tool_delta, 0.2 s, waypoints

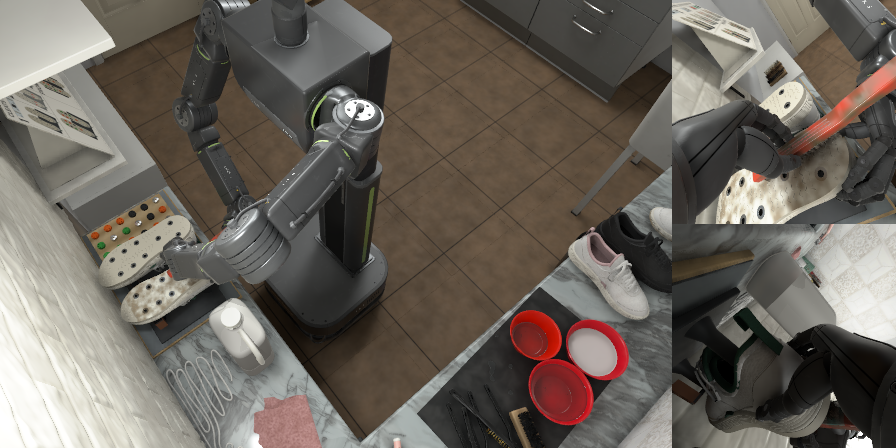R -336 1147 505, -77 -7 -63, 63 0 -78, 65, tips 13 -3 104, 18 72 105, 4 77 105, -10 78 102, -22 75 91. L -362 1072 501, 5 100 3, 69 -1 -72, 14, tips 14 -26 105, 20 -52 105, 6 -53 105, -9 -36 47, -18 -35 43. Base. Camera 1271, 0 87 49, 100 0 0

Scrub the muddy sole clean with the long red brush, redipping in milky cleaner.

R499500501501501499486t496537496i499482498m499490499r500494500l499499500 L505502501500500499486t501476490i498512495m499512495r501502500l501501501 B500500499
